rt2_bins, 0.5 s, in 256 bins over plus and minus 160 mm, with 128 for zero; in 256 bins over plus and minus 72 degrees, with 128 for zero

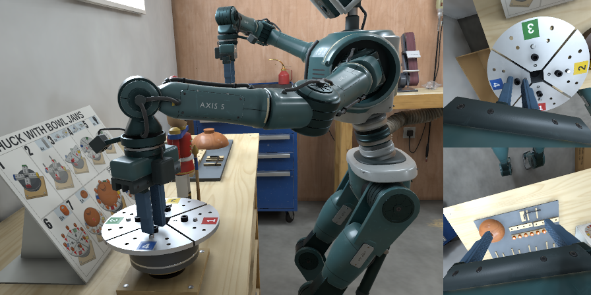R 402 -108 283, 0 0 -100, 0 100 0, 110. L 462 629 125, 0 0 -100, -42 -91 0, 18. Base. Camera 262 1182 403, 14 -96 -26, -99 -12 -6

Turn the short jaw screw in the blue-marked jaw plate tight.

0 128 128 128 128 128 128 0 128 128 128 128 128 137 254 128 128 128
